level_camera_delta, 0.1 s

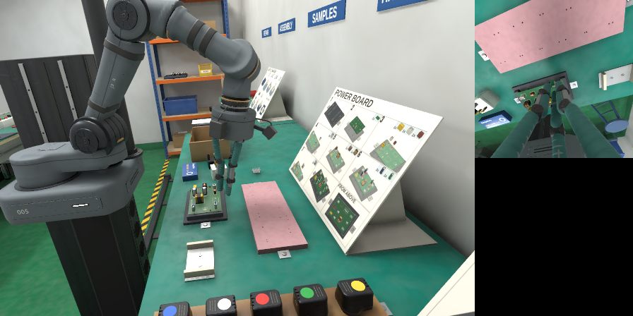R -52 319 629, -19 98 2, 48 11 -87, 12. Base. Camera 396, -3 36 93, 100 7 0

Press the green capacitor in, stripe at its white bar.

R456502495500513509496 B500500500
